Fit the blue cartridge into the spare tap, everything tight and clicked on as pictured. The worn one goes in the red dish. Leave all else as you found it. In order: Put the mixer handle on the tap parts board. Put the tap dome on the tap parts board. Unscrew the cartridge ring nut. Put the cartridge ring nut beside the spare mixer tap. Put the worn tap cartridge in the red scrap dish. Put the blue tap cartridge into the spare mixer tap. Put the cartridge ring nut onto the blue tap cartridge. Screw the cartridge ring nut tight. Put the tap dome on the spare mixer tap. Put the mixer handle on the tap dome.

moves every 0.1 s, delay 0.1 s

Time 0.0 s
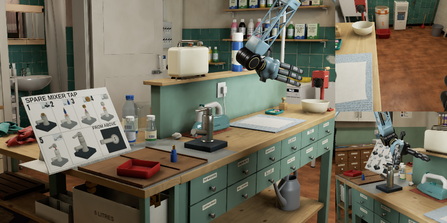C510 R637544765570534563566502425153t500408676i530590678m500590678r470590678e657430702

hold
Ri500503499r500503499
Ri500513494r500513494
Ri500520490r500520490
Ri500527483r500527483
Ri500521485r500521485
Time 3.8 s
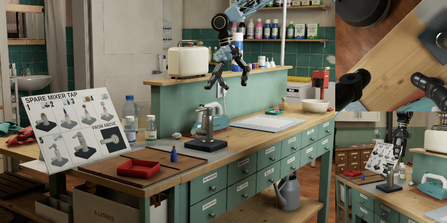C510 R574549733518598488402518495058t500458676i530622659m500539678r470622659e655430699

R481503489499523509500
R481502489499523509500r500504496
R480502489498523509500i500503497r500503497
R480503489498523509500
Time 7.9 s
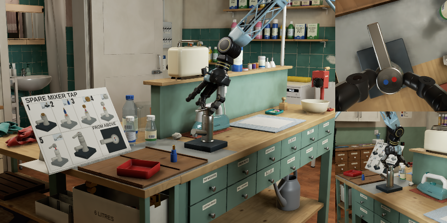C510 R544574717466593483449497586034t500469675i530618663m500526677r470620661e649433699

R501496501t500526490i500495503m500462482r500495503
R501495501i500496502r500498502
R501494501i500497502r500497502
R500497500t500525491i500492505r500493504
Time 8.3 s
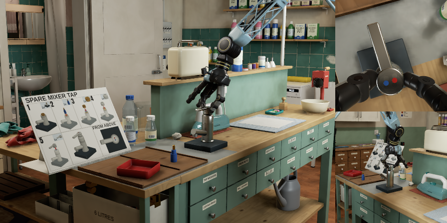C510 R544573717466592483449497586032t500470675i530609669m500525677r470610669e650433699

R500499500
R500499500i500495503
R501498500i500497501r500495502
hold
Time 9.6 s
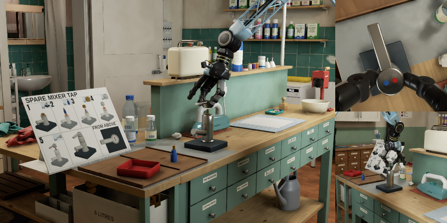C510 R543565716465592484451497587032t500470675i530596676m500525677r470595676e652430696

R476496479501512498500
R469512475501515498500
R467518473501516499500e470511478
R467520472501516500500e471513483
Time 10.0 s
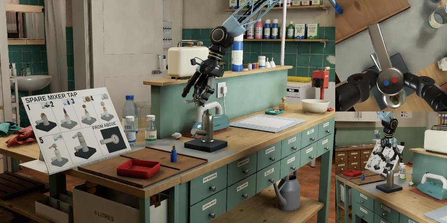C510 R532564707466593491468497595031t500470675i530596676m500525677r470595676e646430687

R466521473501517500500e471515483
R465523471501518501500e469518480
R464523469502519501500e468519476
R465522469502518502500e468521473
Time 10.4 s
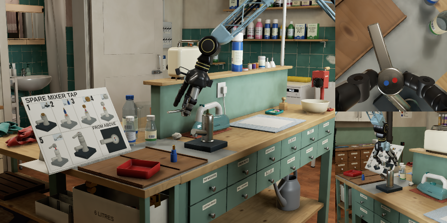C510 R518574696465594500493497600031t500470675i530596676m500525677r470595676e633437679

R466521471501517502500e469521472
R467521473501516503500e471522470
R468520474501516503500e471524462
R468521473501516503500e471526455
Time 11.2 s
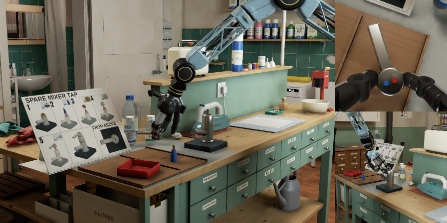C510 R490594673464591519540496592031t500470675i530596676m500525677r470595676e607459650

R496534497500503502500
R500525500
R501517500
R500509501
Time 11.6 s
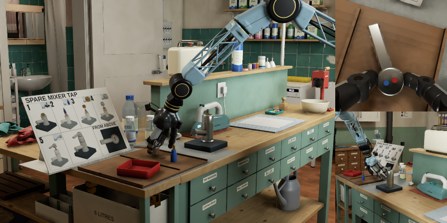C510 R487607671463591521544497590031t500470675i530596676m500525677r470595676e601470644

R501505501
R501503500
R501502500
hold
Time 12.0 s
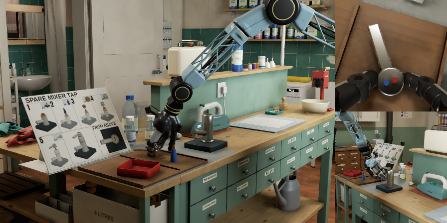C510 R487609671463591521544497590031t500471675i530596676m500525677r470595676e600472643

hold
R501501500501499500500t500513496m500480493
R501501500501498499500t500499500m500499500
R500501501501498499500m500500501
R500500501501498499500m500500499
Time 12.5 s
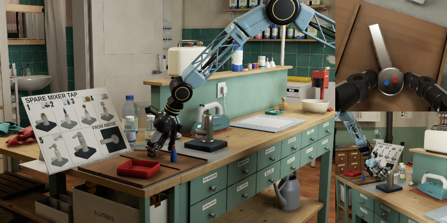C510 R487609671463591521542496591034t500469675i530596676m500526677r470595676e600472643

Rt500499500m500500499
R500499500500499500500m500501500
Rt500495500i500502499m500505500r500502499
Rt500490500i500515491m500511500r500514492
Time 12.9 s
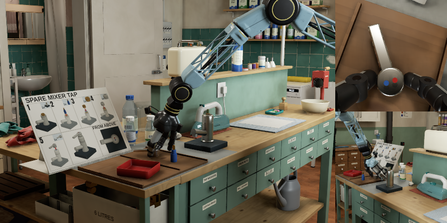C510 R487609671464591521540495591037t500468675i530596676m500528677r470595676e600472644

Rt500489500i500520487m500513500r500520489
Rt500493501i500521486m500509501r500518489
R501498501t500499501i500515489m500502501r500513491
R501490500t500498501i500510493m500502501r500511492
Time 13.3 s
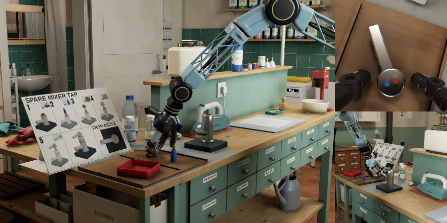C510 R487609671464591521540495591059t500458675i530617663m500540678r470614665e600472644

R501479500t500495500m500505500r500508494
R502464502t500494500i500503498m500506500r500505496
R505454505
R511451509
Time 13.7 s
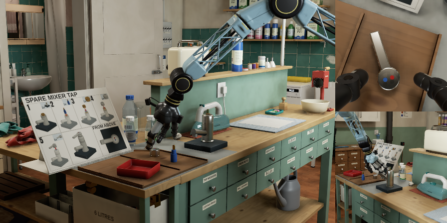C510 R488598672463591521540495591067t500454676i530625657m500544678r470624658e603466644

R517454513
R523460519i500501499e526465517
R529465523499500499500e527466521
R534472528
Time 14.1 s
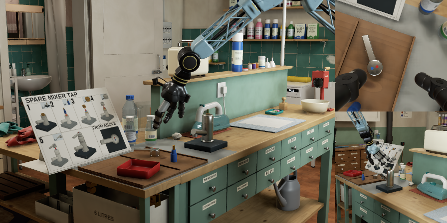C510 R496579678463590521540495591070t500453676i530623658m500545678r470624657e613451648

R537478529499499498500i500502498
R538482529
R538482531
R538482531499500499500
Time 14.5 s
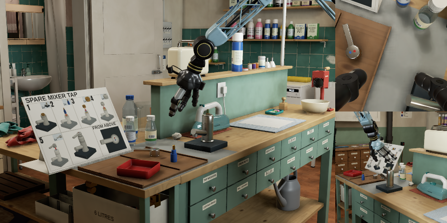C510 R512570691464591520539496592070t500453676i530623659m500545678r470624657e626438656

R538482530
R538482530499499498500
R538483530499499498500
R538487531
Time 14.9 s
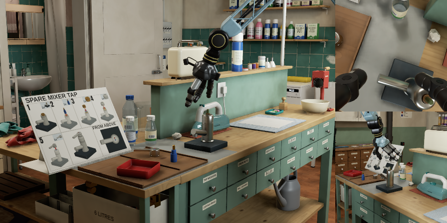C510 R529562703465592519539496592070t500453676i530623659m500545678r470624657e639429664

R538493531499500499500e528488522
R530508524e516496521
R520522517499500499500e500503515
R509527507e491507509
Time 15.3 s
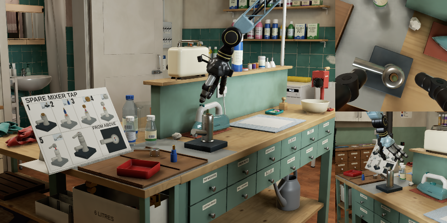C510 R544562715465592518538497592070t500453676i530623659m500545678r470624657e650423672

R503521502e490507505
R501511501e493505502
Re497502500
hold
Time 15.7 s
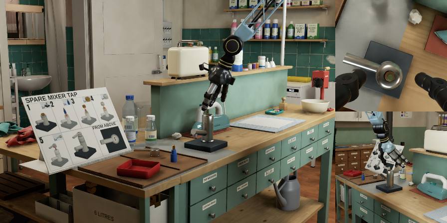C510 R545570716466592517538497592070t500453676i530623659m500545678r470624657e647426675

hold
hold
R500500500
R500504500t500503500i500502498m500497500
R501511501m500495500
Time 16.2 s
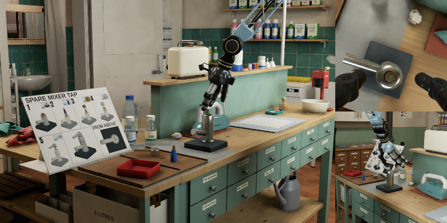C510 R545570716466592517538497592070t500453676i530623659m500545678r470624657e647426675

R501518501t500512498i500499501m500483497r500497502
R501524501t500502500i500503498m500498500r500500499
R501524500r500501499
R501519500
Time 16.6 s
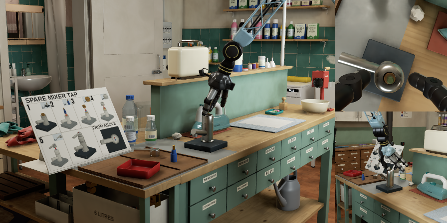C510 R545577716466592517538497592052t500459675i530622660m500535677r470622659e643429676

R501512500
hold
R500501500
hold
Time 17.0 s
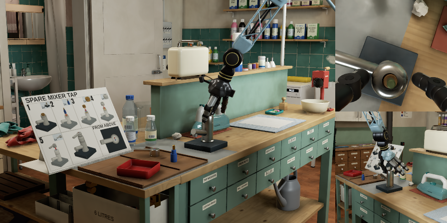C510 R545583716466592517538497592061t500457676i530623658m500541678r470625657e639431677

hold
Rt500503500m500497500
Rt500505500m500495500
Rm500495500
Rt500505500m500495500
Rt500505500m500495500
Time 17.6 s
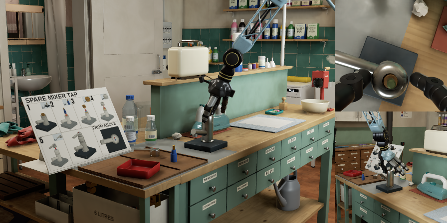C510 R545583716466592517538497592054t500460676i530623658m500537678r470625657e639431677

Rt500501500m500494500
Rt500499500m500494500
Rt500504499m500494499
Rt500516496i500498501m500480493r500495504
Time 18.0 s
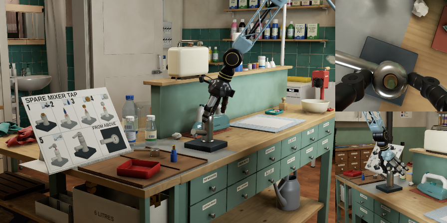C510 R545583716466592517538497592048t500461676i530623658m500532679r470625657e639431677

Rt500526492i500494505m500467486r500493506
R500499500t500529490i500492507m500461483r500492506
R501497500i500493505r500492506
R501496500t500528491i500494504r500492506
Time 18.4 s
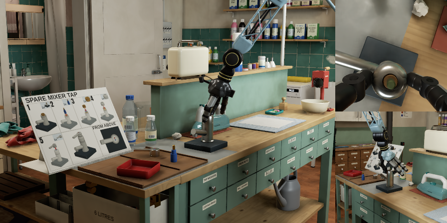C510 R545583716466592517538497592044t500463675i530616665m500530678r470618662e639432677

R501495500i500495504r500492505
R500497500i500493505m500461483r500492505
Rr500492505
R500499500i500498501r500492505
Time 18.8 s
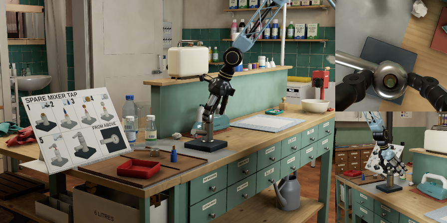C510 R545581716466592517538497592044t500464675i530609670m500531678r470608669e640431676

Ri500501499r500492505
R500499501r500492504
R500499500i500498501
hold
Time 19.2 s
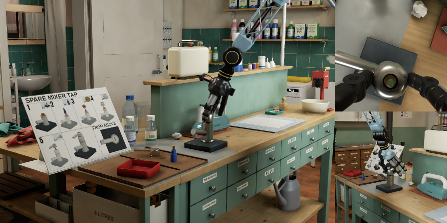C510 R545581717466592517538497592044t500464675i530607671m500531678r470599675e640431676

Ri500496502r500498501
hold
R501496500i500497502
R501489500i500496502
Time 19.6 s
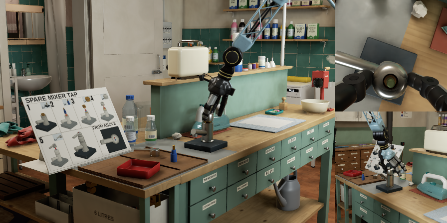C510 R545581716466592517538497592044t500464675i530602673m500531678r470595676e640431676

R500478500
R500467501i500499500
R499458498500499500500i500499500
R497453491500497499500i500498501
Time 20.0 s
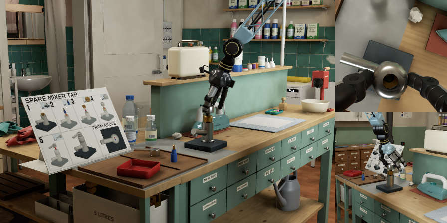C510 R545570716466592517538497592044t500464675i530599675m500531678r470595676e645427675

R493462480499494499500
R488483466499490499500i500497501
R484502458500487499500
R483514454500486498500
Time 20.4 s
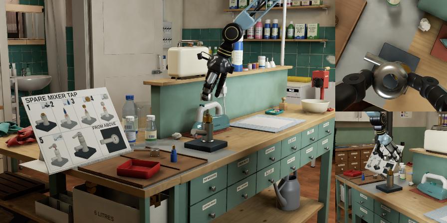C510 R541558706465593513527497596044t500464675i530596676m500531678r470595676e653422672

R484518455499486499500
R485519455499486500500e485510504
R485520456499486500500
R484520456499486500500
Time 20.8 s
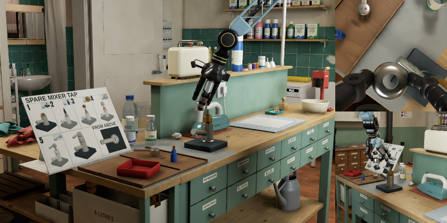C510 R534566686464593505507497600044t500464675i530595676m500531678r470595676e647425671

R485521456499487501500
R485522457500487501500
R486526460500488502500
R488533464499489502500
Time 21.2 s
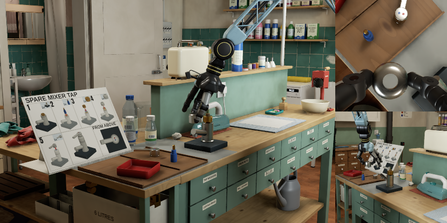C510 R527575667464593498487497599044t500464675i530595676m500531678r470595676e638431670

R490539471499491501500
R493544479499494501500
R495546485500496501500
R498543493500498501500
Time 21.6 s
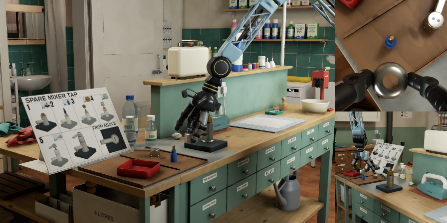C510 R523593655463593493475497597044t500464675i530595676m500531678r470595676e626440669

R500535498
R501526500
R500517501
R500509501
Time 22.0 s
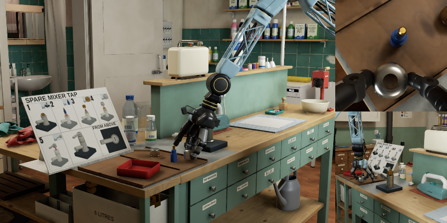C510 R523607654463593493474497596044t500464675i530595676m500531678r470595676e617449667

R500504500
R501503500
R501503500
hold
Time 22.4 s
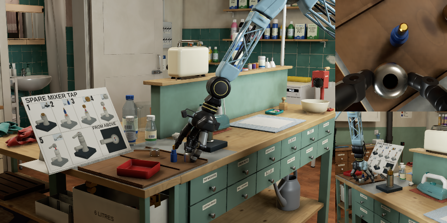C510 R523609654463592493474497597044t500464675i530595676m500531678r470595676e615451667

hold
R500501500500498500500t500516496m500477492
R500500500501497500500t500501500m500497500
Rt500499500m500500501
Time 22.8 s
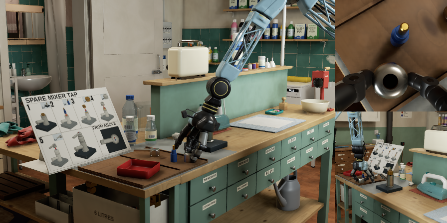C510 R523609654463592493472497596044t500464675i530595676m500531678r470595676e615451667

R500500500501498500500m500500499
Rt500499500m500500499
hold
Rt500496500m500503500
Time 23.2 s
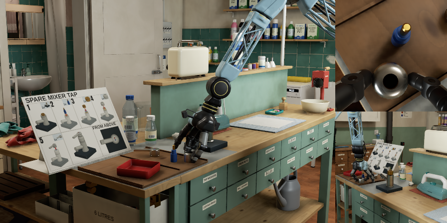C510 R523609654463593493470495595049t500461675i530595676m500533678r470595676e615451667

Rt500491500i500514492m500510500r500514492
Rt500489500i500517491m500513500r500519489
Rt500493500i500517490m500509500r500520488
Rt500498500i500515490m500503500r500517488
R500498500t500502500i500514489m500498500r500512490
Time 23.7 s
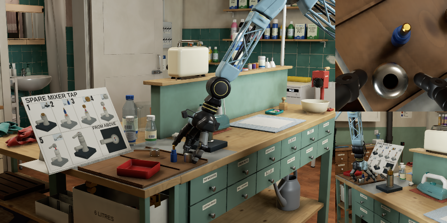C510 R523609654463593493470495595069t500453675i530611668m500544678r470612667e615451667

R500489500t500501500m500499500
R501478500t500507500i500502498m500489499r500501499
R501464501t500501500i500502498m500499500r500502499e519480507
R500454501t500501500m500499500
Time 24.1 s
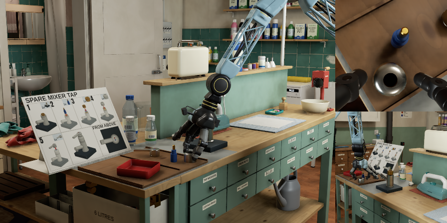C510 R523605654463592493470495595064t500454675i530622659m500542678r470623658e618448667

R501449504499502499500t500501501i500505496m500502501
R502450507497506498500t500502500
R504453515495514496500i500502498
R507457524493522494500t500501500
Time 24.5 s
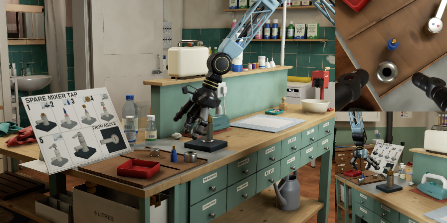C510 R523584655463593493474497597061t500456676i530624658m500541678r470625657e629437670

R511465531490530492500
R513474539489537490500
R514483545489542489500
R515488546490545489500e504497499
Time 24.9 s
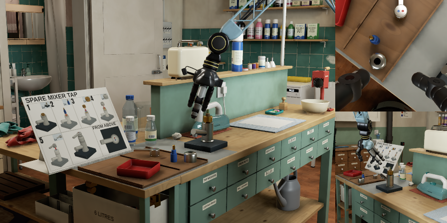C510 R528569668470595494518511598060t500457676i530624657m500541678r470625657e638430669

R516491547491546489500
R516492549493546490500
R515492548494547490500
R515492548496547490500
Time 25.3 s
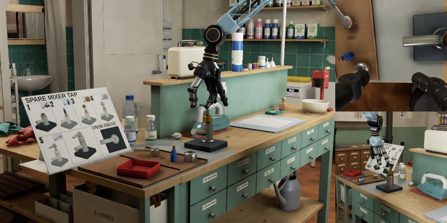C510 R535564688482598496577516562060t500457676i530624657m500541678r470625657e639429669

R515494548497547490500
R515497546499546490500
R513506538500538492500
R510516529501529494500
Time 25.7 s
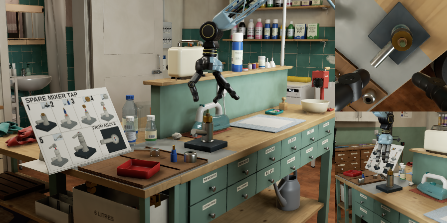C510 R542561708495600499600505496060t500457676i530624657m500541678r470625657e635432667

R505521517501516497500e482514493
R502519506501506499500e484511489
R501510500e491506492
hold
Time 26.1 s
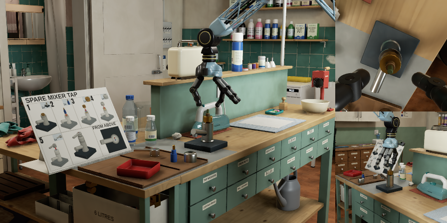C510 R545568716500600499595500469060t500457676i530624657m500541678r470625657e628438665

hold
R500500500
R500501500t500502500m500498500
R500508500m500496499
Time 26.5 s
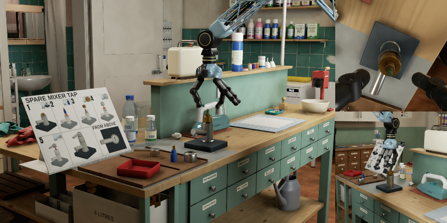C510 R545569716500600500595500468060t500457676i530624657m500541678r470625657e628438665

R501515499t500511498i500496504m500484496r500497502
R500523499t500502500i500501499m500499500r500500499
R500525500i500501499m500503501r500501499
R501522500
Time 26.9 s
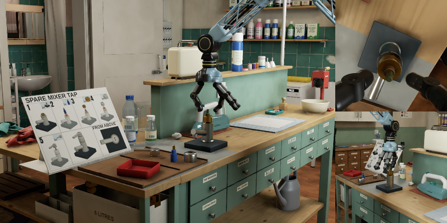C510 R545575716500600500595500469045t500463675i530623659m500531676r470622659e625440665

R501515500e492507497
R501507500e494505496
R500502499
hold
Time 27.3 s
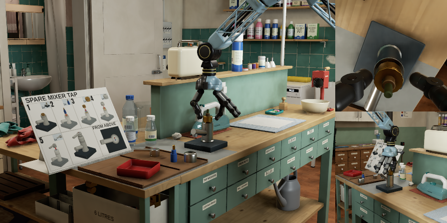C510 R545582716500600500595500469054t500461676i530624657m500537678r470625657e622444665

hold
Rt500502500m500499500
Rt500505500m500495500
hold
Rt500505500m500495500
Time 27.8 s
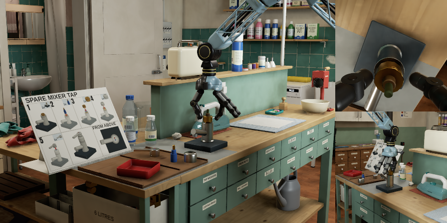C510 R545582716500600500595500469051t500462676i530624657m500536678r470625657e622443664

Rt500505500m500495500
Rt500499500m500496500
Rt500499500m500496500
Rm500496500
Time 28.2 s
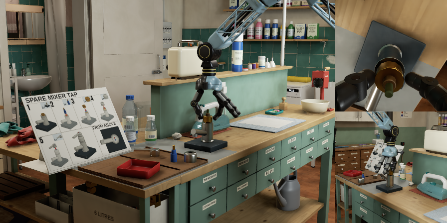C510 R545582716500600500595500469041t500465676i530624657m500530678r470625657e622443664

Rm500496500
Rm500496500
Rt500505499m500494499r500499501
Rt500516496i500494505m500479493r500495504
Rt500525492i500493506m500466485r500493506
Rt500527490i500492506m500462481r500493506
R500500500500498500500t500528490i500492506m500461481r500492506
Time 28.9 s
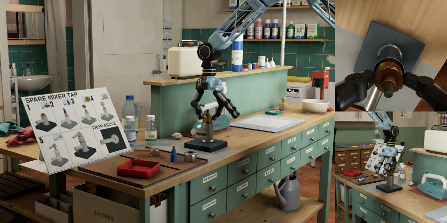C510 R545582716500600500595500469035t500467676i530620661m500525678r470621660e622443664

R500499501500488500500i500492506r500492506
R501499501500475500500i500492505r500492506
R501499501500463500500i500492505r500492505
R500499501499454500500i500492505r500492505
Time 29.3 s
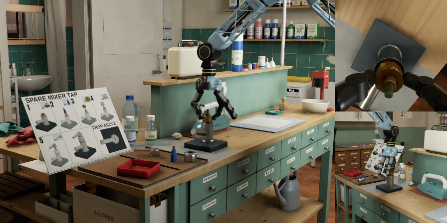C510 R545582716500600500599500486035t500467675i530611668m500525677r470612667e622443666

R500499501499450500500i500492505
R501499501500450500500i500492505r500494503
R501499501500451500500
R500499501499451500500i500496502r500495502
